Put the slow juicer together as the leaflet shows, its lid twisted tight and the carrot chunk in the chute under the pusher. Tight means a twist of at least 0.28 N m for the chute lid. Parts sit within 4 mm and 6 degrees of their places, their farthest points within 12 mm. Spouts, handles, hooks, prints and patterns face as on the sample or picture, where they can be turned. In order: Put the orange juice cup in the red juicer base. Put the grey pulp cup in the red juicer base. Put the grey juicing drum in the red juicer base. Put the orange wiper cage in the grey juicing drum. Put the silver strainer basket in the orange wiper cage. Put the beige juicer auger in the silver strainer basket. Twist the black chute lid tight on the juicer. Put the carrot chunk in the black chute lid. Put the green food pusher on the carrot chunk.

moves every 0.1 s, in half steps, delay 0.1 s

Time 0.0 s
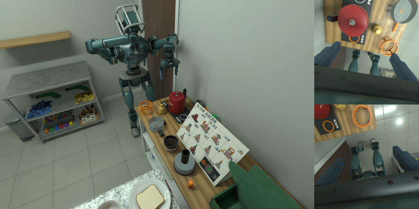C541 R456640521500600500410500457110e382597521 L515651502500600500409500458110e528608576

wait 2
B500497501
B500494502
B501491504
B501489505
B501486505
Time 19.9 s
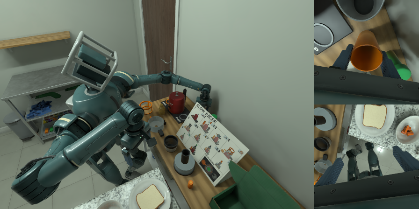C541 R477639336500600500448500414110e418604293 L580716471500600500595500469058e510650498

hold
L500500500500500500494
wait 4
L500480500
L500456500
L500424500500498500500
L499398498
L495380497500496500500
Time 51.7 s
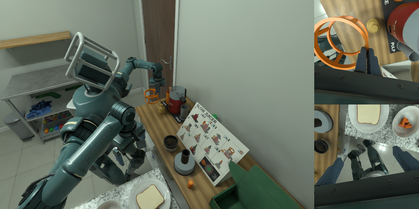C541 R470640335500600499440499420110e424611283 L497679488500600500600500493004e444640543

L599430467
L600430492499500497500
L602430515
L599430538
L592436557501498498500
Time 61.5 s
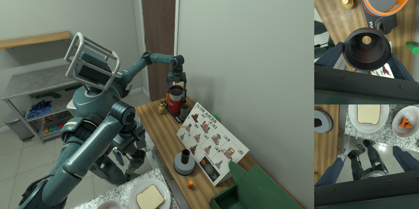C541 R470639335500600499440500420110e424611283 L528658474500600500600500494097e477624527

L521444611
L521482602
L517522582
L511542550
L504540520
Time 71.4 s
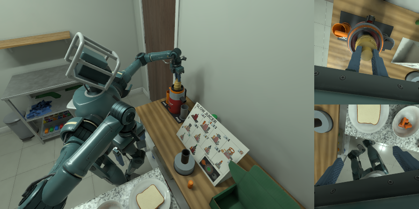C541 R470639335500600499440499420110e424611283 L534661504513599507548500412023e465630536

L498526499
L500526500
L500526500
L500524500
L500520500501498498500
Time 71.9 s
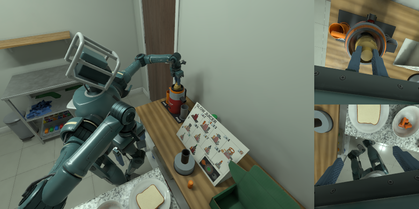C541 R470639335500600499440499420110e424611283 L534668504513599507548500412023e463632537

L500516500
L498508499
hold
hold
L500506500
L500512500
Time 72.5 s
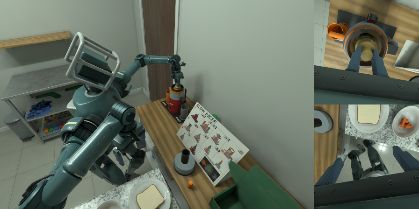C541 R470639335500600499440499420110e424611283 L534671504514599508548500413023e462633537

L498516499
L498516499
hold
hold
hold
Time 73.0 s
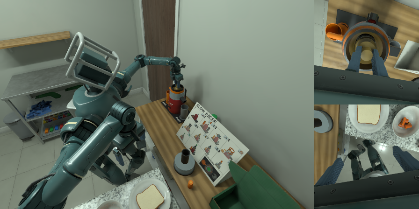C541 R470639335500600499440499420110e424611283 L534675504514599508548500413023e462634537

L498500499499500502515
hold
hold
hold
hold
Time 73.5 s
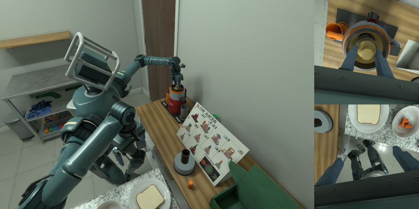C541 R470639335500600499440499420110e424611283 L534675504513599508548500413038e462634537

hold
L500480500
L496460494500500500536e504482496
L490456471500494500500e513482493
L483464445499484502500e521484488
L475488412498474504500e538482478
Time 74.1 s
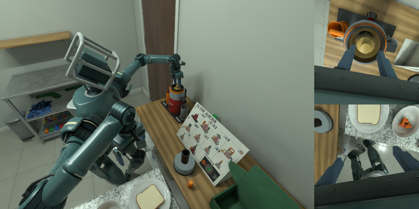C541 R470639335500600499440499420110e424611283 L533668501514599508550500413052e463632537

L471508387498468504500e548480470
L468522375496466503500e558478460
L470526371496464504500e564478452
L475526371496464504500e569478443
L480526374496464503500
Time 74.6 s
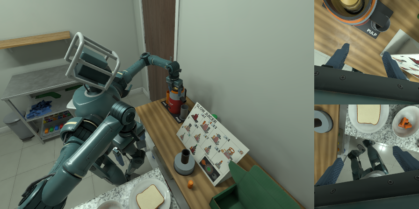C541 R470639335500600499440499420110e424611283 L525670472508599509573500431074e477626527

L485524372495464502500
L492524371495464502500
L498526369495464502500
L502526369495464502500e558494397
L509524370495464502500e550494386
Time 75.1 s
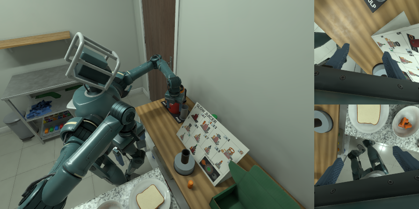C541 R470639335500600499440499420110e424611283 L522677437503600508591500459074e496623505

L513524370495464502500
L518526370494464499500
L524526371494464499500
L531526375494464499500
L535526375495464497500
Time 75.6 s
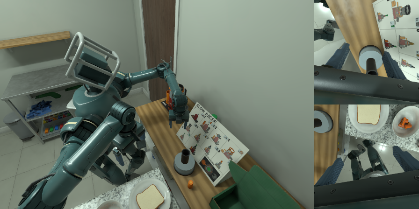C541 R470639335500600499440499420110e424611283 L525684402500600504600501491074e507624473

L535530385495468497500
L530534403496472498500
L522534437496480498500
L514530467496488498500
L508518488
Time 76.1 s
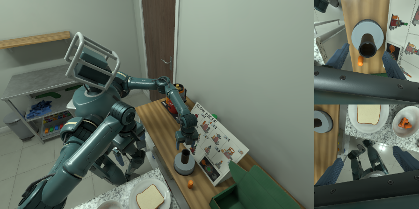C541 R470640335500600499440499420110e424611283 L531692374499600501598501518074e504632444

L504506497499498497500
hold
L504498502500500500500
hold
L500500500
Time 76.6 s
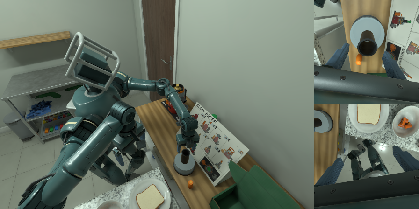C541 R470639335500600499440499420110e424611283 L532695372500600500598500521074e504633442

L500504500
L503516499
L503530499
L501536498
L500536500
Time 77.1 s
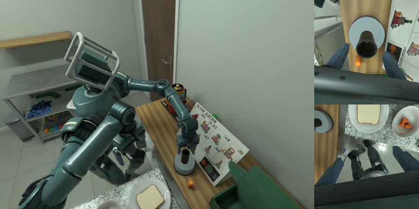C541 R470639335500600499440499420110e424611283 L533698372500600500598500521074e504635442

L500534500
L500534500
L500532500
L500528500
L500518500
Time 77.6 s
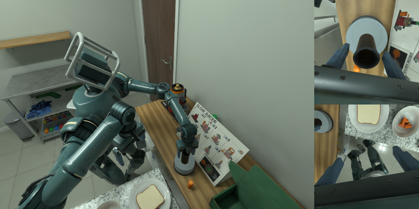C541 R470639335500600499440499420110e424611283 L533707372500600500598500521074e504640441

L500506500
hold
L500500500500500500460
L500500500500500500460
L500500500500500500460
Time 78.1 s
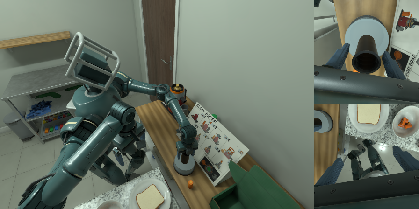C541 R470639335500600499440499420110e424611283 L533710372500600500598500521069e504642441

L500500500500500500466
hold
hold
hold
hold
L490482502
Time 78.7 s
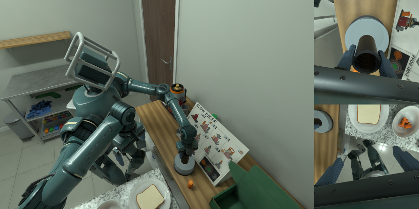C541 R470639335500600499440499420110e424611283 L533710372500600500598500521048e504642440

L481462502
L478450500
L477446502
L479442505500498500500
L479438514500494500500
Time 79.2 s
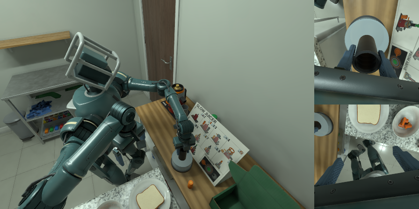C541 R470639335500600499440499420110e424611283 L528699372500600500598500521048e505636444

L472438547500482500500e508448555
L462440582500470500500e510446592
L456444606499462502500
L458446611501462503500
L466448613501462503500
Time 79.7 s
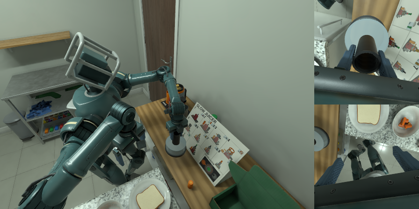C541 R470639335500600499440500420110e424611283 L519683391501600499590500543048e506623463

L476448615502462501500
L489446617502460501500
L500444616501460503500
L512444615499462502500e453480599
L522444614500462500500
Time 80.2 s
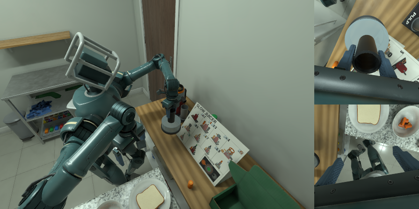C541 R470639335500600499440500420110e424611283 L515668422500600499569501573048e500616494

L533444613502462501500
L543444611502462501500
L552446606500460500500
L558446603500462500500
L565446599500462500500
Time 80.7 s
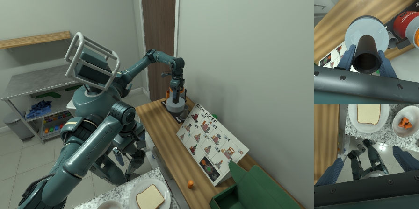C541 R470639335500600499440500420110e424611283 L526653452500600499539501592048e487615514

L569448595501462498500e487488509
L569454586503464499500e495484497
L564460574502470501500e504486488
L548472555500480500500e506490487
L532482534501488498500
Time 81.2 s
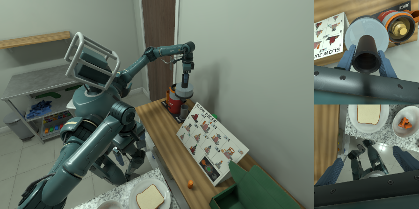C541 R470639335500600499440499420110e424610283 L543641474500600499509501600048e484612516

L518490518
hold
hold
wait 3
L501500498
hold
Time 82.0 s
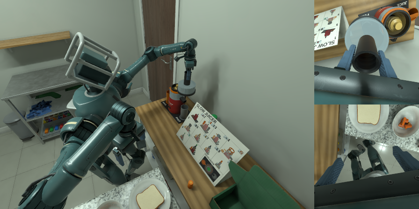C541 R470639335500600499440499420110e424611283 L546639478500600500505500600048e485611514

hold
hold
L491500518
L481500538e476500526
L476500548e466498532
L475498550e466500532
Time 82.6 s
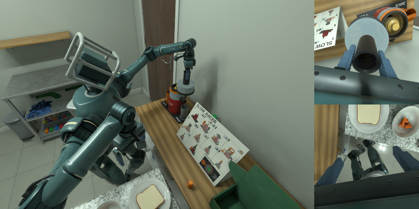C541 R470640335500600499440499420110e424611283 L544640481500600500505500600048e483611517

L474500552e471510532
L474500552
L474502552
L475504550
L479512543
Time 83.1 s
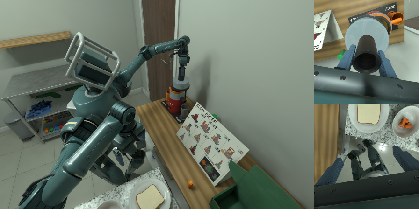C541 R470639335500600499440499420110e424611283 L538640495501600499505501600048e474614526

L483518534
L489522521
L494524513
L497526505
L499528502
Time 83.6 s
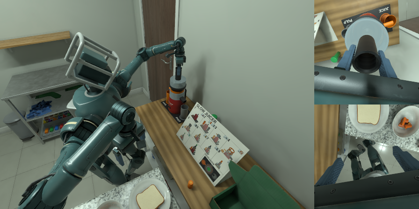C541 R470639335500600499440499420110e424611283 L534645504501600500505500600048e469619531

L500528500
L498528499
L498528499
L500524500
L500520500
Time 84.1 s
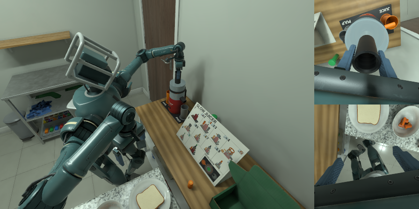C541 R470639335500600499440499420110e424611283 L533653504501600500505500600048e468623533

L500516500
hold
hold
hold
L500502500499516502500
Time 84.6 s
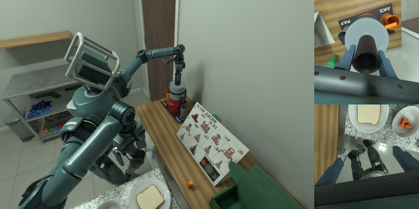C541 R470639335500600499440499420110e424611283 L534656504501600500505500600048e467624533

L500502500499536502500
L500502500500554500500
L500504500498564499500e497496501
L500504500498568499500
L500504500500568500500
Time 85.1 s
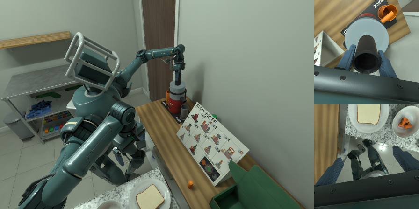C541 R470639335500600499440500420110e424611283 L534656504500600500547500589048e467624533

L500504500500568500500
L500504500500568500500
L500504500500568500500
L500504500500566500500
L500504500500560500500
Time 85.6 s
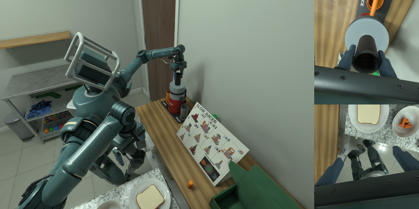C541 R470639335500600499440499420110e424611283 L533656504500600500590500543048e468624533

L500504500500552500500
L500504500500544500500
L500504500500536500500
L500504500500528500500e497496501
L500504500500522500500
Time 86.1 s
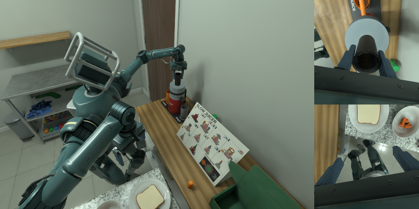C541 R470639335500600499440500420110e424611283 L533656504500600500600500503048e468625533

L500504500500516500500
hold
L500504500500506500500
L500504500500506500500
L502504501500506500500
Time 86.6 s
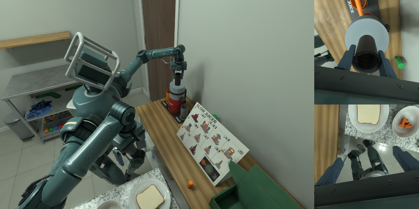C541 R470640335500600499440500420110e424611283 L533656504500600500600500493048e468624533

L502504501500506500500
L500500500500500500500
hold
hold
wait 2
L501500498500500500517
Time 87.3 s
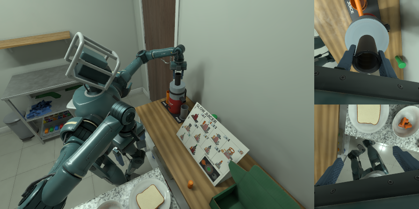C541 R470639335500600499440499420110e424611283 L533656504500600500600500492048e467625533

hold
hold
hold
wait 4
L499500502
hold
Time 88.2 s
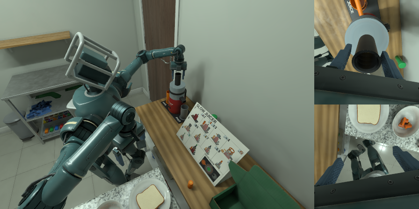C541 R470639335500600499440499420110e424611283 L533656504500600500600500492065e468624533

hold
hold
L500482500
L502462501
L500450500
L501444498500498500488
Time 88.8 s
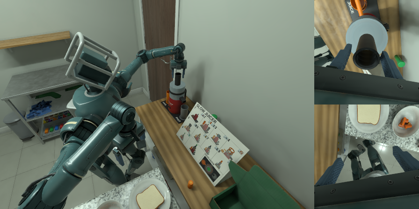C541 R470639335500600499440499420110e424611283 L533652504500600500600500492065e468623533

L507434490497498501500
L515432474496496500500e523458471
L532470440493492501500e534462463
L545514409491490500500
L544546393491488500500
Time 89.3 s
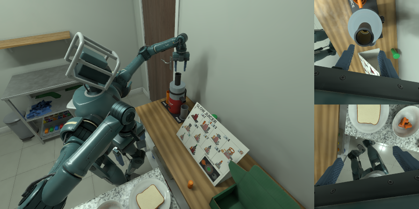C541 R470639335500600499440499420110e424611283 L537638497500600496600500495053e474615526

L535554390489488499500
L523556386489490499500
L518556384489490499500
L511558383489488499500e532506467
L506558385487488498500e529506468
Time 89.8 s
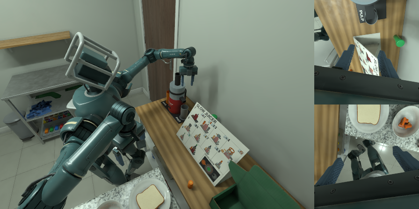C541 R470639335500600499440499420110e424611283 L546651467500599487600500505053e485616516

L501556386487488498500
L499556386489488499500
L497558385490490497500
L495558384488490496500
L494556386488488496500e530510448
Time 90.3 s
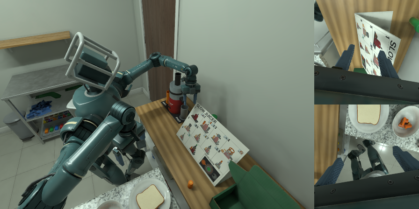C541 R470639335500600499440499420110e424611283 L546667436503598478599500516053e495619505

L492554386490488497500
L490554386490490497500
L490556386488490496500
L490558386488488496500
L489556387488488496500
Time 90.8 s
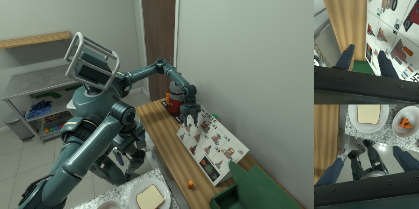C541 R470639335500600499440499420110e424611283 L543682404508595469596500526053e504623488

L489554387489490495500
L489554387489490495500e512522408
L490556386491488496500
L491556388491488496500
L491558388489490495500
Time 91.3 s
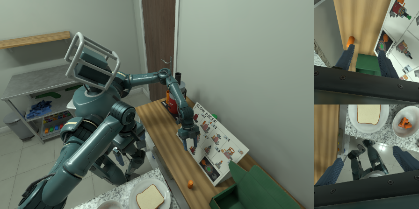C541 R470639335500600499440499420110e424611283 L540698373514591462593501536053e508630464

L492560391490490493500
L493558405492490494500
L494554421494490495500
L498544450496494496500
L500532473497496496500
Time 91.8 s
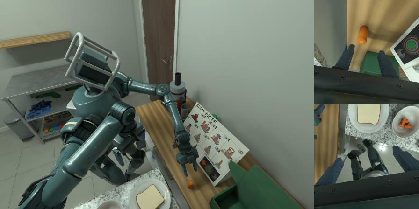C541 R470639335500600499440499420110e424611283 L537713346522587457589500545053e503643439

L504516493
L503506499498500499500
hold
hold
L501516494
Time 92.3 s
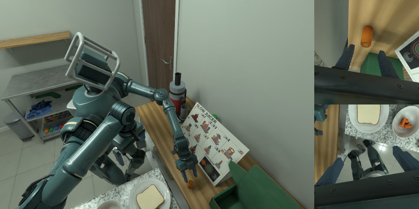C541 R470639335500600499440499420110e424611283 L537718342523586455589500546053e501646435

L504532488
L503536486
L505530489
L503518495
hold
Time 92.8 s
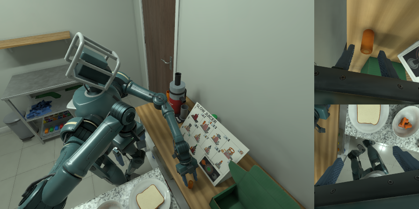C541 R470639335500600499440499420110e424611283 L538724340523586455589500546053e498652431

L500500500
L500500500500500500469
hold
hold
hold
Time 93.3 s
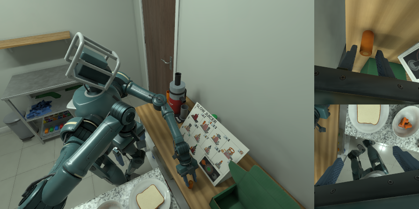C541 R470639335500600499440499420110e424611283 L538725340523586455589500546037e498653430

hold
hold
hold
L500500500500500500494
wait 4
L500480500
L500458504
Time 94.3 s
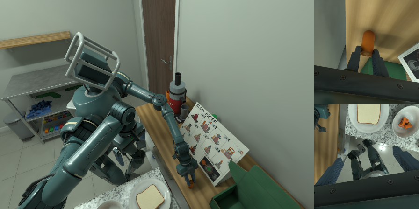C541 R470639335500600499440499420110e424611283 L538725340523586455589500546025e498653430

L497440534500502500500
L490432569500504500500
L486428596500504500500
L482432605501506503500
L482434609501506503500e515434619
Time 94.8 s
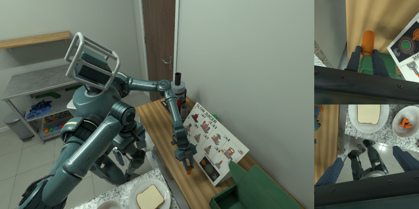C541 R470639335500600499440500420110e424611283 L536708355523586454590499544025e506638447

L482438609500506500500e503440615
L482438612500506500500e492450619
L482438614e482458618
L482438612501506503500e472462615
L482440612501506503500e463474615
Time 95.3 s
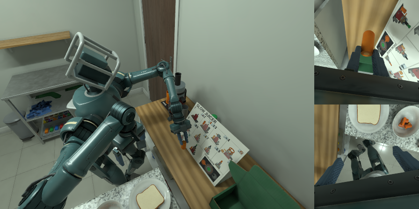C541 R470640335500600499440500420110e424611283 L531691385521586453592500540025e506623479

L482438612502506501500
L482440612500506500500
L483438610500506500500
L485438611502506501500
L485438611
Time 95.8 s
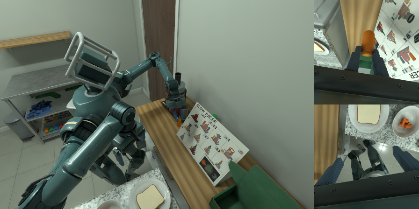C541 R470639335500600499440500420110e424611283 L527674415518586452594500535025e492619509

L486438614499504502500e422510582
L487438612499506502500
L489440613502506501500
L493440613502506501500
L495438614500506500500
